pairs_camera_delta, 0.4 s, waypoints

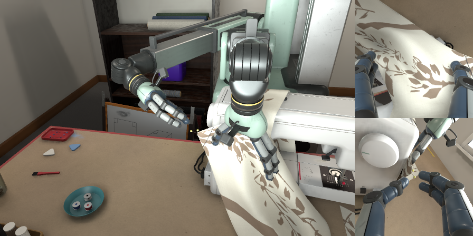R 10 3 670, 71 58 -39, -46 -4 -89, 17, tips 0 -18 146, 12 16 147, -12 16 147. L 150 86 600, 11 74 67, -74 -39 55, 126, tips 0 76 145, 12 -74 147, -12 -74 147. Camera 573, -4 -87 -50

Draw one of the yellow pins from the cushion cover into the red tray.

R: position x=+6 y=+6 z=-3 rotation rx=+0.0 ry=+0.0 rz=+0.1 grip=-1 thumb thumb_x=+0 thumb_y=+0 thumb_z=+0 index index_x=+0 index_y=+1 index_z=+0 middle middle_x=+0 middle_y=+1 middle_z=+0 | L: position x=+0 y=+0 z=+0 rotation rx=+0.0 ry=+0.5 rz=+0.4 thumb thumb_x=+0 thumb_y=+1 thumb_z=+0
